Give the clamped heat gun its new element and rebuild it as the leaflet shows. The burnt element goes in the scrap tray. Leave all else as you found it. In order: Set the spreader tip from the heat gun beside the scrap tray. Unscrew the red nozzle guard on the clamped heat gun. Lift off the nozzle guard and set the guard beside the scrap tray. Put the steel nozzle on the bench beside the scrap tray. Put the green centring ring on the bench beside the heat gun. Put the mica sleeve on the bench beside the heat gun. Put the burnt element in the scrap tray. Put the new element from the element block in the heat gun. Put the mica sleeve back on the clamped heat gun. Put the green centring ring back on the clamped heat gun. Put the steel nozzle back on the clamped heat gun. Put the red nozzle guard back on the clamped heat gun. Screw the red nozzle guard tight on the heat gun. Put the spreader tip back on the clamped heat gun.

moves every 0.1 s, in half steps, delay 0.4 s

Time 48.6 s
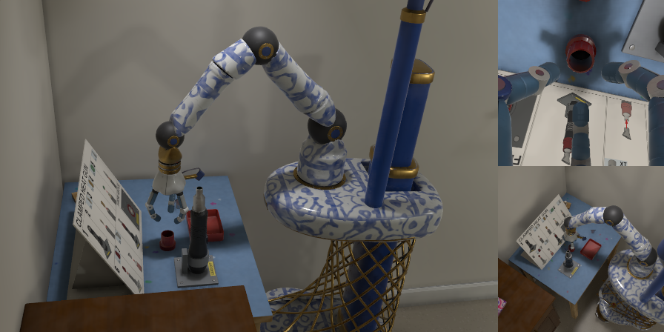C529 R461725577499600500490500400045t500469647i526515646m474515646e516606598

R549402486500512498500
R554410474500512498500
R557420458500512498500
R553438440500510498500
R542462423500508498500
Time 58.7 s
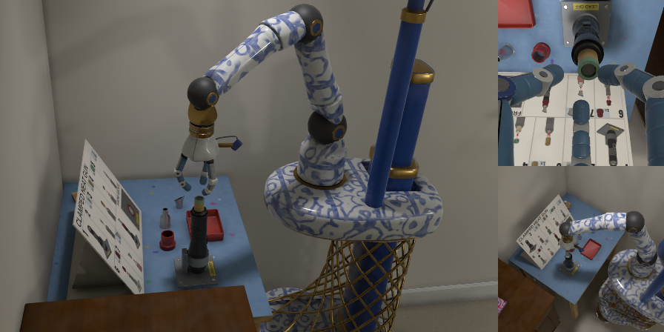C529 R483687551499600501468501405037t500473646i523513646m477513646e541592599

hold
hold
hold
Rt500502500i499499500m501499500
Rt500505500i497498500m503498500
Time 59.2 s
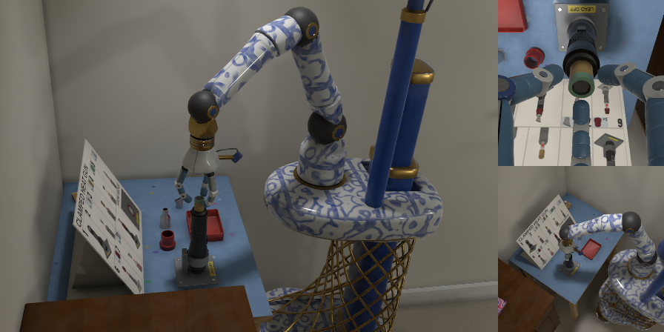C529 R483694550500600500468500405037t500473646i523513646m477513646e538593597

hold
Rt500505500i497498500m503498500
Rt500505500i497498500m503498500
Rt500505500i497498500m503498500
Rt500505500i497498500m503498500
Rt500499500i497498500m503498500
R500500500i501500500m504498500
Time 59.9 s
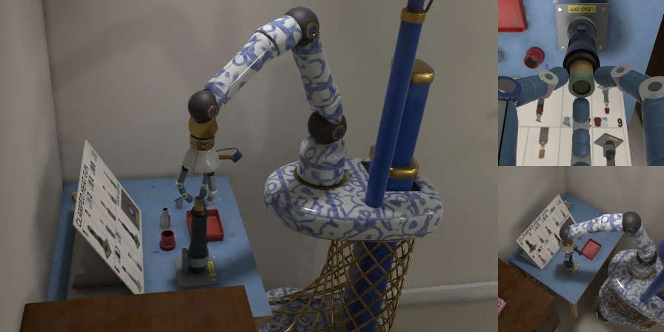C529 R483694550500600500468500405029t500479646i520511646m480511646e539593597

Rt500503499i499499499m501500499
Rt500507498i494497498m505497498
Rt500509497i491496496m507496496
R500498500
R500484500
R502470498t500506498
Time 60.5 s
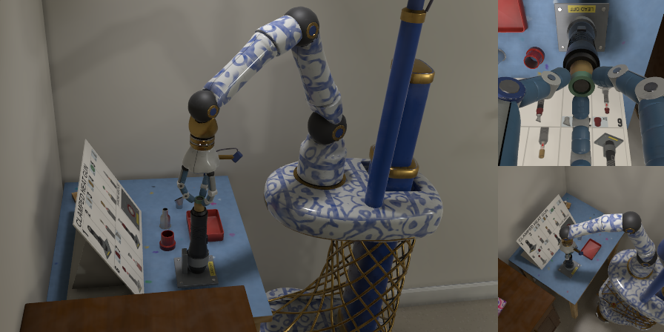C529 R483694550499600500468500405024t500480647i519510646m484509647e539593597

R511464491m507497497
R524468480
R541484461
R556506448
R560536442e510506471
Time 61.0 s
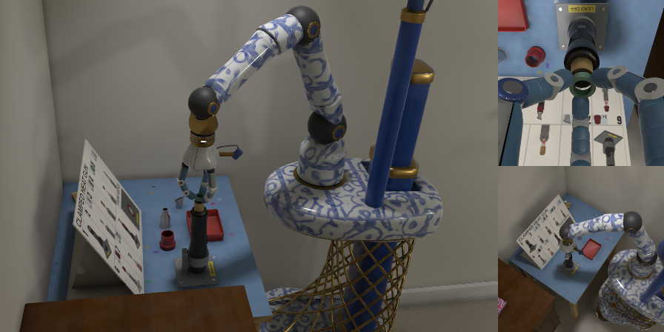C529 R484691550499600500468500405021t500483646i517510646m484509646e540592598

R558558446
R547576455
R539586463t500507496i492495496m508497496
R530592470i490494496m510496496
R526596476t500508496i489493495m511496495
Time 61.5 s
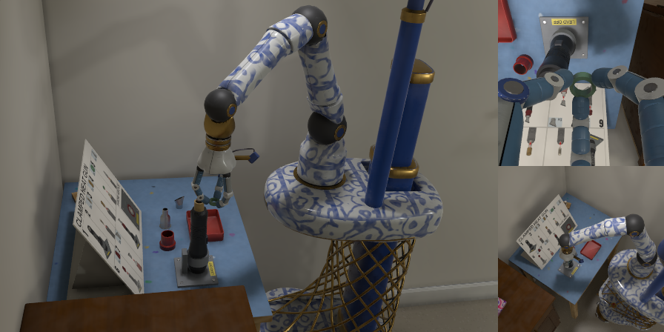C529 R495690540499600500468500405021t500483647i517510646m484509646e544592595

R519600483498498500500
R515600487
R511600489
R507600492498500500500
R502592496
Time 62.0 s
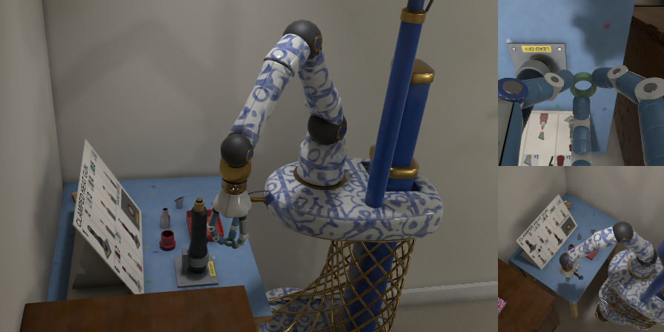C529 R505713530500600501468501405021t500484646i517510646m484510646e539599583

R502580498i488495494
R502564500
R500548500
R498534500
R500524500
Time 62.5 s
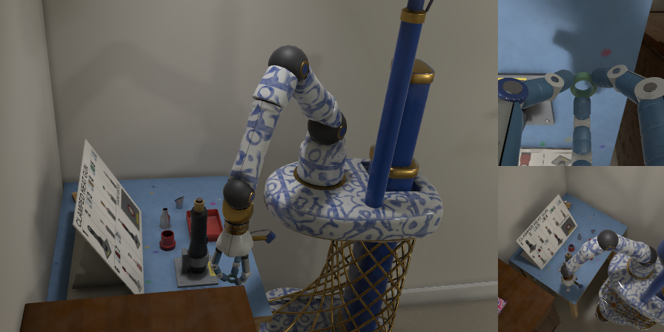C529 R507739528500600501468501405021t500484646i518510646m485510646e531611570

R500512502
hold
hold
R500502500t500505498i491496497m508496497
Rt500502499i497499499m503499499
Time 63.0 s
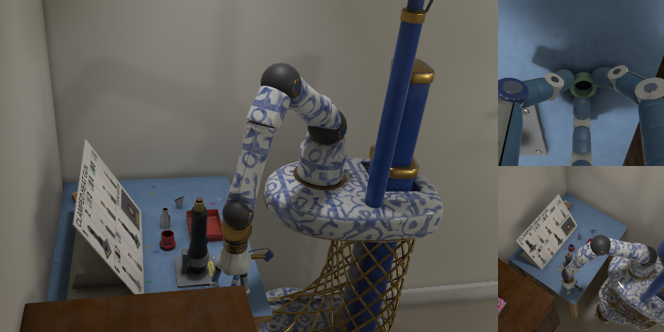C529 R508752528500600500468500405021t500484646i517510646m485510646e528619564

Rt500499500i501500500m499500500
Ri501501500m499501500
Rt500498500i502501500m499501500
Rt500497500i502501500m498501500
Rt500492500i506503500m495503500
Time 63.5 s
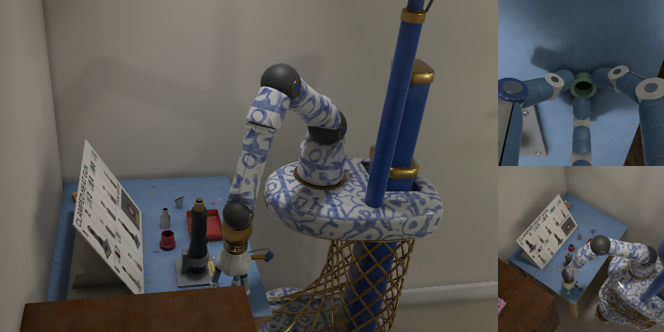C529 R508752528500600500468500405021t500483646i517511646m484510646e528619564

Rt500490501i507504501m493504501
Rt500489501i508504501m492504501
Rt500491502i507504502m493503501
Ri506503502m494503501
Rt500498501i502501501m499500500
R500498502t500503499i496497499m506496498
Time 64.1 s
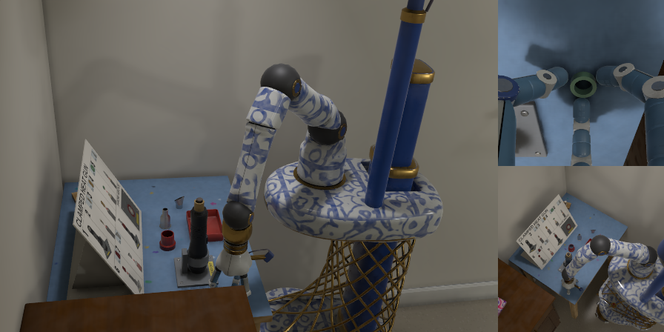C529 R508752528500600500468500405034t500476645i522513645m479513646e528619564

R500482502t500507498i491495497m511493496
R500460500t500509497i489494496m512493496
R500434502t500507498i492495497m509495497
R498414502t500496502i505503503m494504503
R496402504
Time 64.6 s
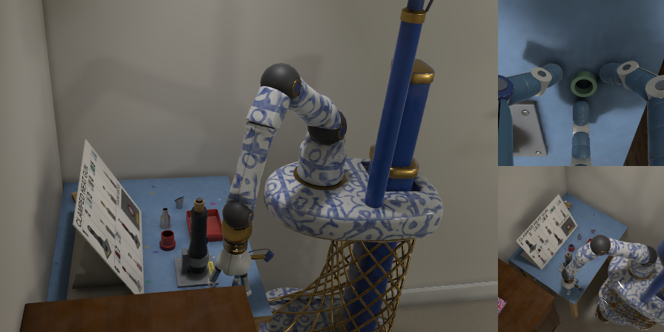C529 R508751528500600500468500405038t500473646i524514646m477513646e528619564

R496396506
R491394509
R487396513
R483394517
R476396522m499500500
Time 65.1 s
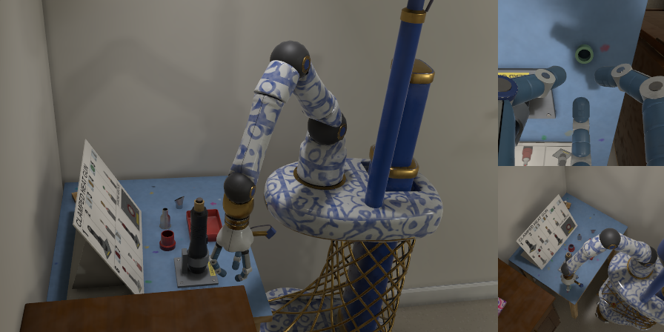C529 R507731528500600499468499405033t500475646i521512646m479512646e533608573

R470402530502502500500
R463408535
R453416545
R444430552
R438456558
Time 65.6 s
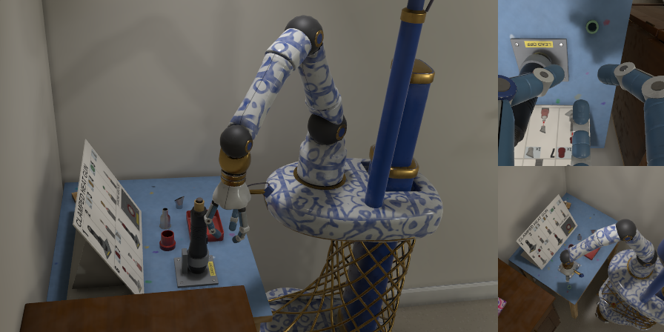C529 R503704533499600499469499405037t500473647i523513647m477513646e540596587

R438482558
R453510543
R470528528
R485538513
R496538506
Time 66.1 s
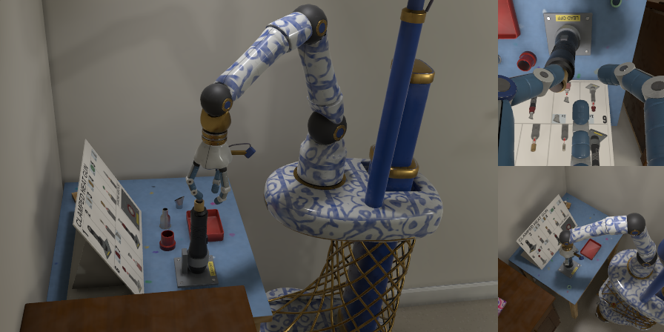C529 R489686545500600499468499405037t500473647i523513647m477513646e543591597

R500536500
R500530498e493506485
R500518500
hold
hold
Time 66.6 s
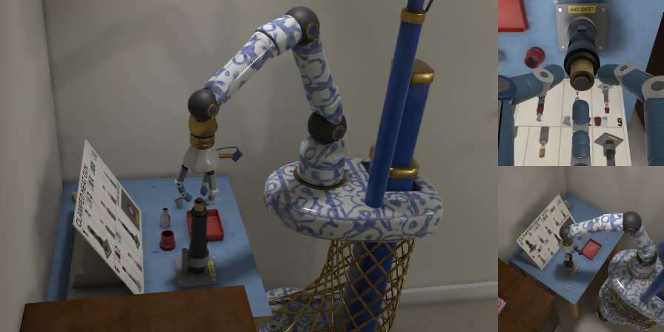C529 R483694551500600500468500405037t500473647i523513647m477513646e539593597

hold
Rt500503500i497498500m502499500
Rt500505500i496497500m504498500
Ri495497500
Rt500505500i495497500m504498500
Rt500505500i495497500m504498500
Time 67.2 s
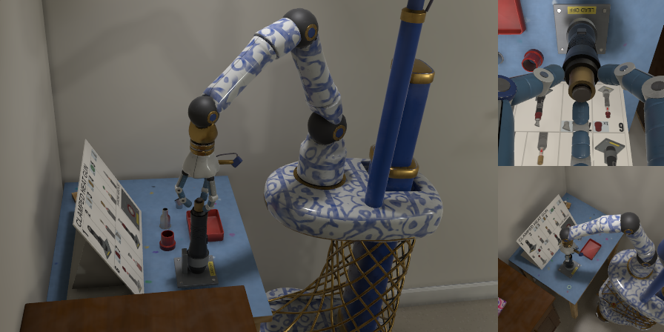C529 R483698551499600500468500405037t500473647i523513647m477513646e538594595

Rt500505500i495497500m504498500
Rt500505500i499500500m504498500
Rt500502499i497498498m502499499
Rt500505498i492496496m506496497
Rt500506497i490494495m508495496
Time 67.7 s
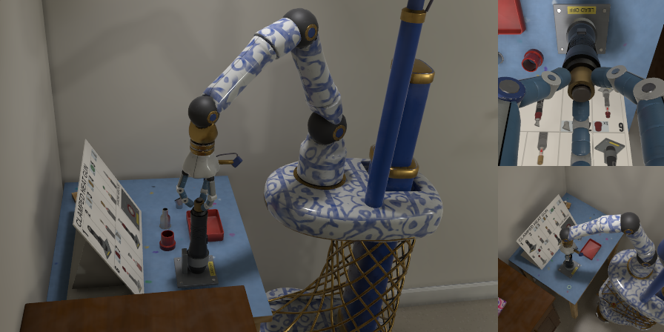C529 R483698551499600500468500405024t500481647i517510647m482511647e538594595

R500496500
R500482500i492495496
R500466500
R500456500
R502450500
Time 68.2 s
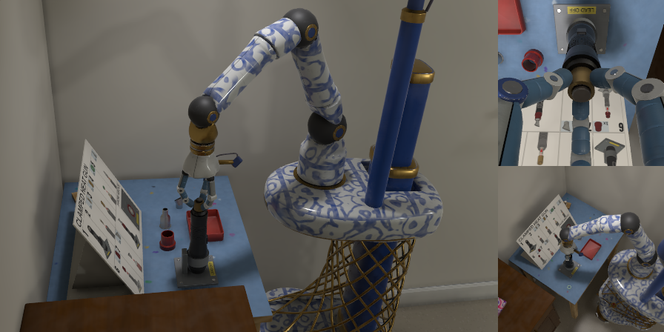C529 R483698551499600500468500405021t500482647i516509647m483510646e538594595

R504448498500502498500
R509450493500504498500
R520464475500506500500
R533484456500508500500m508496496
R533516438500512500500
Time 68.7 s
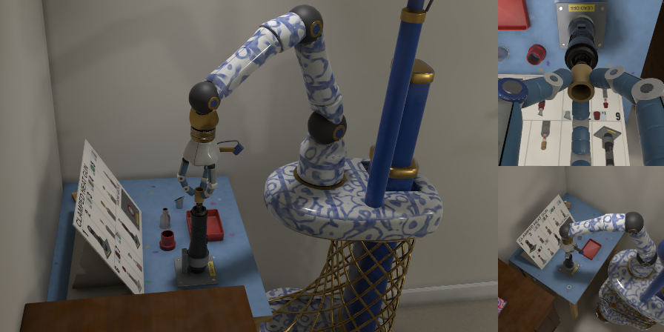C529 R484687550499600500468500405021t500482647i516509647m483510646e541592598

R521548429500516500500
R505574430500520500500t500506497
R490588439498522500500t500507496i490495495m509496496
R478596450498524500500t500508496i489494495m510495495
R469600460498524500500
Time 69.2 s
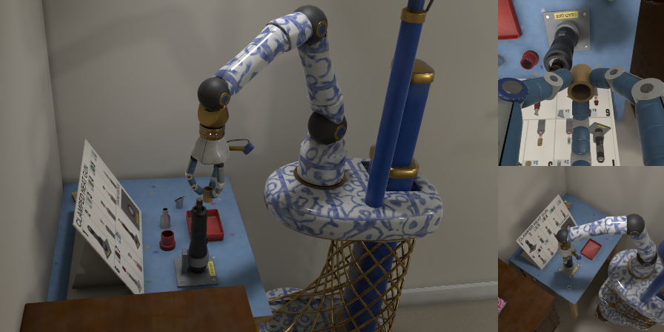C529 R490684540500600500460500408021t500482647i516509647m483510646e543592596

R466604469498524502500m510494495
R468606476498524502500
R471606482498522502500
R473608486498522502500
R479604492498518502500
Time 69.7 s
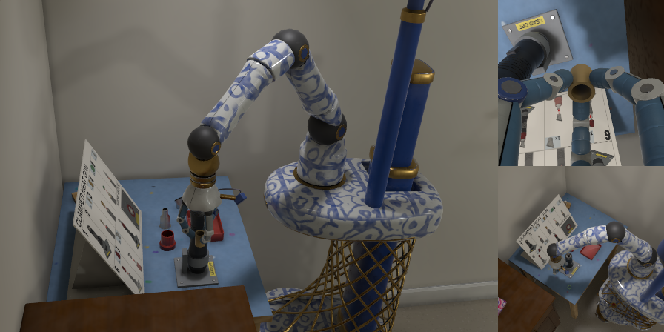C529 R486708526501600501442501419021t500483646i516509647m483510646e532603581

R484596497498514502500
R490576499498510502500
R496556500
R500538502
R500526502t500507497i491495495m509496496
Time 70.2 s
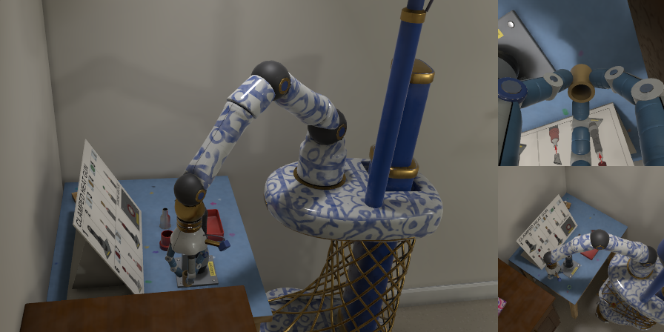C529 R479736522501600501428501431021t500483646i515509647m483510646e522619569

R498516502t500505498i492496497m507497497
R500506500
R500502500t500506498
Rt500507497i491495495m509495496
Rt500506498i493496497m507496497
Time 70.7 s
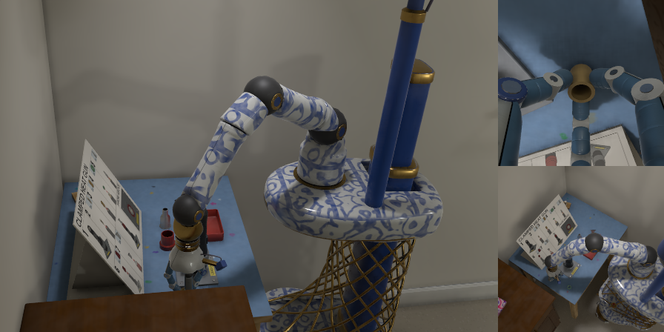C529 R478748522500600500425500433021t500483646i515509646m483510646e518628565

Rt500502499i497499499m502499499
Rt500499500i501500500m500501500
Rt500499500i501501500m499501500
Rt500498500i502501500m498501500
Rt500498500i502502500m498501500
Rt500497500i503502500m497501500
R500498500t500497500i503502500m498501500
Rm500501500
hold
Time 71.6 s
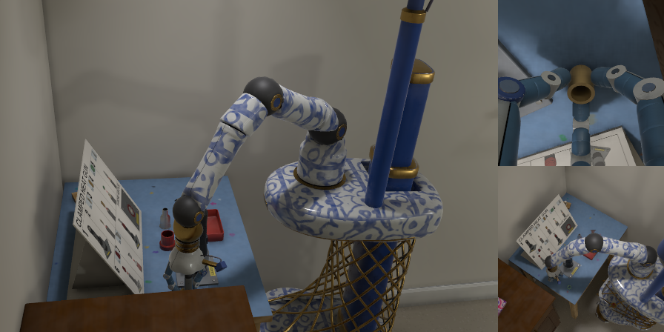C529 R478748522500600500425500433025t500480646i517510647m481511646e518628564

Rt500499500
hold
R500494500
R500480502m499500501
R500464502
R502440502500498500500
R506424502500494500500
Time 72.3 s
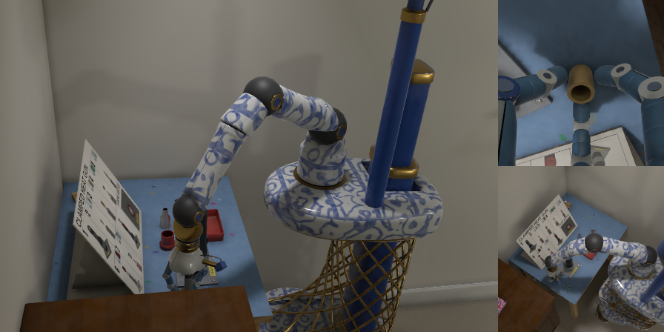C529 R478748522500600500425500433031t500476646i520512647m480512646e518628564

R512408505500488500500
R516402507502484498500
R521398512502480498500
R525400516502478498500e541444537
R530402522500478500500
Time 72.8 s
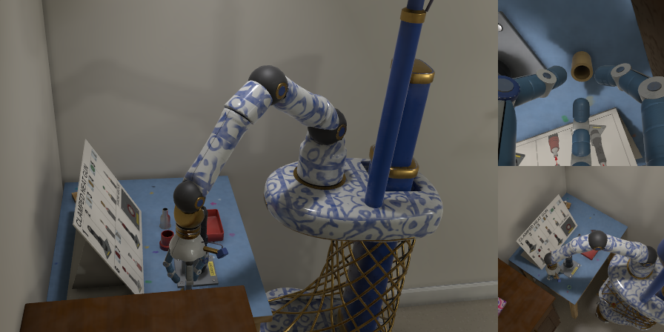C529 R479736522499600499427499432032t500476646i521512647m479513647e521620568

R532406526502476500500
R532406534502476498500
R527410542502476498500
R518418555502478498500
R507428565502478498500
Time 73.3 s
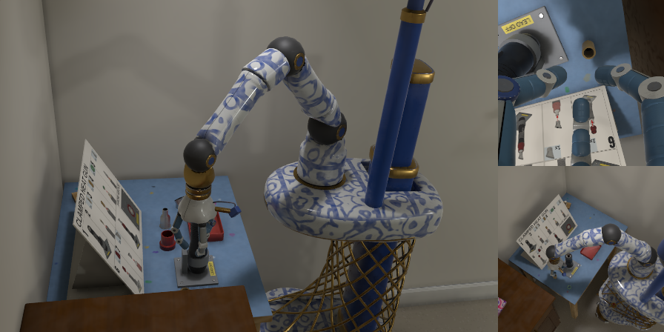C529 R485710526499600499440499420032t500476646i521512647m479512647e531605578

R489450569502482498500
R475474568502486498500
R468504556502488498500
R469526540502492500500
R478538520502496500500
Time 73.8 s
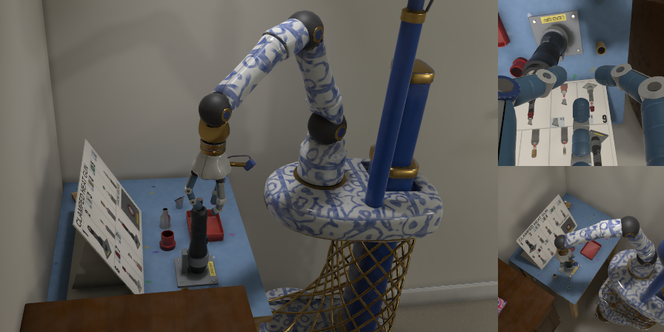C529 R490688538499600499458499409032t500476646i521512647m479512647e542593593

R491540507500498500500
R498536502500498500500
R500530500
R500516500
hold
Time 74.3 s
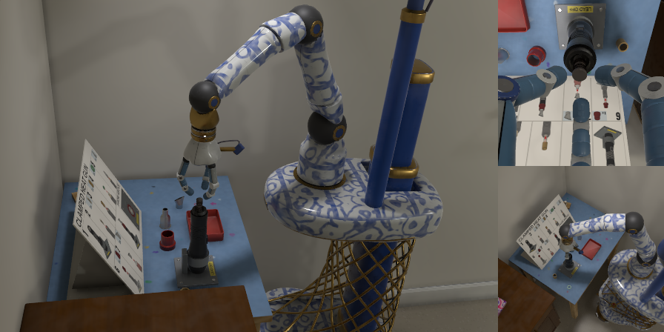C529 R484689550500600500467500406032t500476646i521512647m479512647e541592598

hold
hold
Rt500502500i497498500m503498500
Rt500505500i495497500m505497500
hold
